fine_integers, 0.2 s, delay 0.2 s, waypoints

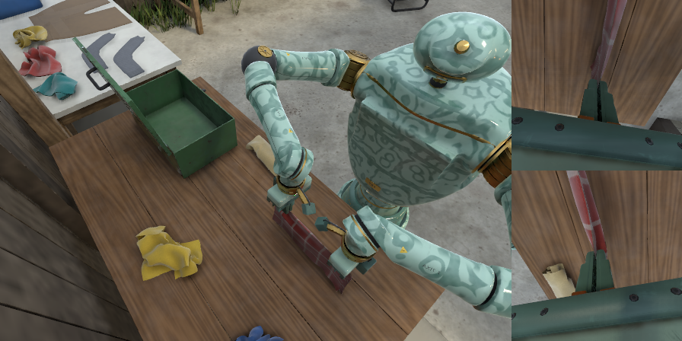R 489 -79 157, 0 0 -100, 100 0 0, 2. L 490 128 156, -2 1 -100, -100 1 2, 2. Base. Camera 789 175 863, -36 -47 -81, -78 63 -2
48937,-7905,15740,-22227,-22147,-5,226,49033,12850,15601,22119,-22237,-350,221,0,0,0

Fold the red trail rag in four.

52149,-10832,16381,-22380,-22052,-46,41,52261,10018,16142,22083,-22381,-185,0,8,59,1
